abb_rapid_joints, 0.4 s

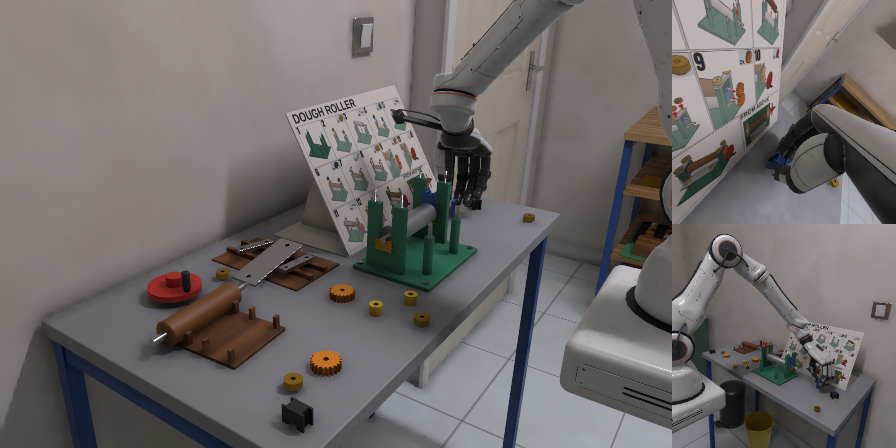R joints 20 23 112 -67 44 90, 572 -294 43, 0 0 -100, 21 -98 0, 14, tips 21 50 176, 30 85 179, 6 85 178, -18 79 173, -39 82 155. Torso joints 483. Base. Camera 51 881 496, 54 -76 -38, -81 -58 1
MoveAbsJ [20.1,22.5,112.1,-67.3,43.6,89.8], vmax, fine, tool0;
g_MoveTo 13.9;
Set_thumb [21.4,49.6,176.1];
Set_index [29.8,84.6,178.6];
Set_middle [5.5,85.0,178.2];
Set_ring [-17.9,79.3,172.7];
Set_little [-39.1,82.4,155.4];
Set_torso [482.6];
Set_base [0.0,0.0,0.0];

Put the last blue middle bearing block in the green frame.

MoveAbsJ [19.5,20.5,112.2,-66.4,45.6,88.1], vmax, fine, tool0;
g_MoveTo 0.3;
Set_thumb [22.4,61.5,172.1];
Set_index [29.4,75.2,175.4];
Set_middle [5.8,79.8,176.1];
Set_ring [-17.9,77.5,172.7];
Set_little [-39.1,80.5,155.5];
